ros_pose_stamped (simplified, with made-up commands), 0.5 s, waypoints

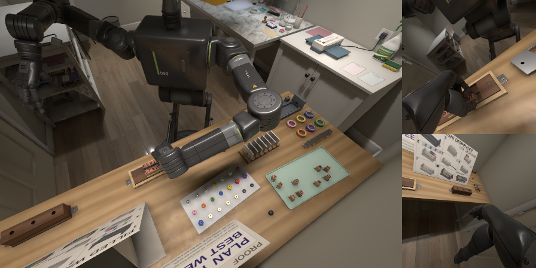R 318 -400 241, 0 0 -100, 100 0 0, 96, tips 15 -12 123, 21 106 124, 4 106 125, -13 107 122, -28 104 102. L 401 41 43, -4 -4 -100, 77 64 -6, 10, tips 16 -29 124, 15 -65 126, 7 -44 71, -10 -40 61, -21 -39 56. Base. Camera 721 218 694, -58 -9 -81, -15 99 0
right_pose: {position: {x: 0.3185, y: -0.4000, z: 0.2408}, orientation: {x: -0.707, y: -0.707, z: 0.001, w: 0.002}}
right_gripper: {position: 0.0960}
right_thumb: {thumb_x: 0.0149, thumb_y: -0.0121, thumb_z: 0.1231}
right_index: {index_x: 0.0211, index_y: 0.1057, index_z: 0.1242}
right_middle: {middle_x: 0.0040, middle_y: 0.1064, middle_z: 0.1253}
right_ring: {ring_x: -0.0125, ring_y: 0.1067, ring_z: 0.1216}
right_little: {little_x: -0.0281, little_y: 0.1044, little_z: 0.1022}
left_pose: {position: {x: 0.4008, y: 0.0413, z: 0.0427}, orientation: {x: -0.423, y: -0.905, z: 0.028, w: 0.009}}
left_gripper: {position: 0.0102}
left_thumb: {thumb_x: 0.0155, thumb_y: -0.0292, thumb_z: 0.1244}
left_index: {index_x: 0.0151, index_y: -0.0650, index_z: 0.1257}
left_middle: {middle_x: 0.0065, middle_y: -0.0438, middle_z: 0.0712}
left_ring: {ring_x: -0.0101, ring_y: -0.0404, ring_z: 0.0613}
left_little: {little_x: -0.0214, little_y: -0.0391, little_z: 0.0557}
base: {forward: 0.0000, left: 0.0000, turn_left: 0.000}

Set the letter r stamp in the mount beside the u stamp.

right_pose: {position: {x: 0.3185, y: -0.4004, z: 0.2407}, orientation: {x: -0.707, y: -0.707, z: 0.001, w: 0.002}}
right_thumb: {thumb_x: 0.0149, thumb_y: -0.0120, thumb_z: 0.1231}
right_index: {index_x: 0.0211, index_y: 0.1056, index_z: 0.1242}
right_ring: {ring_x: -0.0126, ring_y: 0.1067, ring_z: 0.1216}
left_pose: {position: {x: 0.4047, y: 0.0964, z: 0.1039}, orientation: {x: -0.314, y: -0.949, z: 0.021, w: 0.018}}
left_gripper: {position: 0.0103}
left_thumb: {thumb_x: 0.0153, thumb_y: -0.0288, thumb_z: 0.1244}
left_index: {index_x: 0.0149, index_y: -0.0651, index_z: 0.1257}
left_middle: {middle_x: 0.0066, middle_y: -0.0437, middle_z: 0.0743}
left_ring: {ring_x: -0.0101, ring_y: -0.0398, ring_z: 0.0650}
left_little: {little_x: -0.0214, little_y: -0.0391, little_z: 0.0597}
base: {forward: 0.0000, left: 0.0001, turn_left: 0.000}
